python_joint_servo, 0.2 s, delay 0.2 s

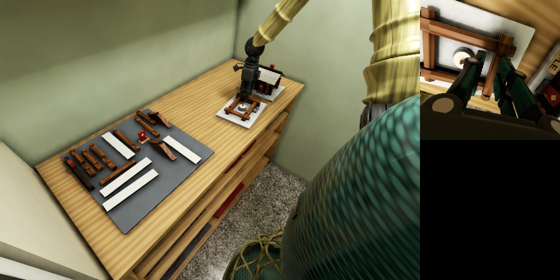R joints 156 37 -25 114 -39 -32 -3, 542 -600 84, 0 0 -100, -5 -100 0, 25. Torso joints 655. Base. Camera 285 261 639, 33 -61 -73, -87 -50 3
arm.servo_j([2.718, 0.650, -0.428, 1.995, -0.678, -0.555, -0.047])
arm.gripper.move(0.025)
torso.move(0.655)
base.move(0.000, 0.000, 0.000)

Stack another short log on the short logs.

arm.servo_j([2.645, 0.538, -0.283, 2.021, -0.615, -0.548, 0.079])
arm.gripper.move(0.028)
torso.move(0.654)
